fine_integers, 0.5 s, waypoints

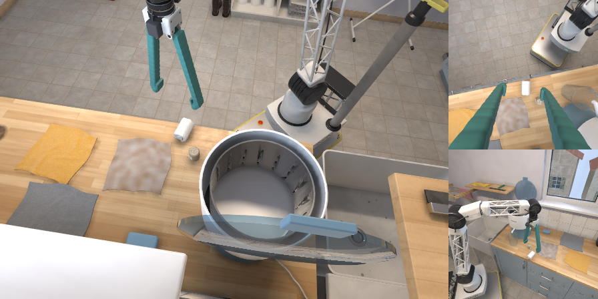R 745 -106 221, -1 0 -100, -44 90 0, 133. Camera 995 444 913, -32 -35 -88, -80 60 5
74506,-10567,22101,7153,-30494,-25,13334

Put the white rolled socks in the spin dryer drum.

75490,-7978,10585,8723,-30185,3,11034
